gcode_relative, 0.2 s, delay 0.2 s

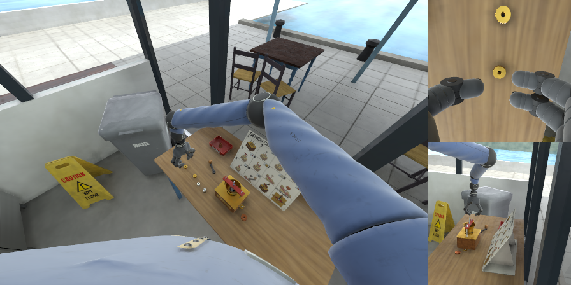R 602 368 80, -2 0 -100, -87 49 2, 33, tips 0 -31 159, 15 24 160, -15 24 160. Camera 132 24 946, 61 18 -77, 29 -96 0

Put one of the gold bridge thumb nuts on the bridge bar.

G91 G1 X0.2 Y0.6 Z-2.8 A0.0 B0.0 C0.0 S23.8
M100 (thumb) 0.0 3.3 -1.3
M100 (index) 0.0 -1.8 -1.1
M100 (middle) 0.0 -1.8 -1.1
